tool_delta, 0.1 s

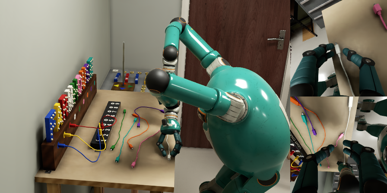R 118 759 1748, -7 97 -23, 100 6 -5, 22, tips 0 -20 146, 12 19 147, -12 19 147. L 126 873 1462, -6 71 -70, -88 29 37, 21, tips 0 19 145, 12 -19 147, -12 -19 147. Base. Camera 1744, 1 39 92, 100 -3 0

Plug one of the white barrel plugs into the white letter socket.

R500500500t500501500i500500500m500500500 L501499501500500500490t500496501i500506500m500505500 B500500500
